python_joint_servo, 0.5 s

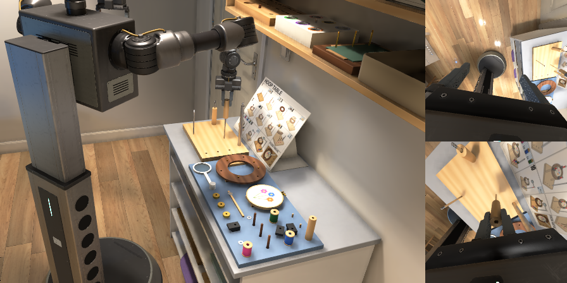R joints 97 28 -118 82 -67 9 113, 587 -276 209, 0 0 -100, 52 -85 0, 22. L joints 143 31 -117 122 -68 39 -157, 419 222 499, 0 0 -100, 42 -91 0, 110. Torso joints 847. Base. Camera -809 -1057 930, 74 45 -50, 54 -84 5
right.servo_j([1.693, 0.493, -2.055, 1.432, -1.161, 0.165, 1.966])
right.gripper.move(0.022)
left.servo_j([2.498, 0.543, -2.047, 2.132, -1.193, 0.680, -2.747])
left.gripper.move(0.110)
torso.move(0.847)
base.move(0.000, 0.000, 0.000)

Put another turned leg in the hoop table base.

right.servo_j([1.544, 0.449, -2.106, 1.314, -1.031, 0.108, 1.921])
right.gripper.move(0.000)
left.servo_j([2.500, 0.543, -2.046, 2.131, -1.194, 0.683, -2.748])
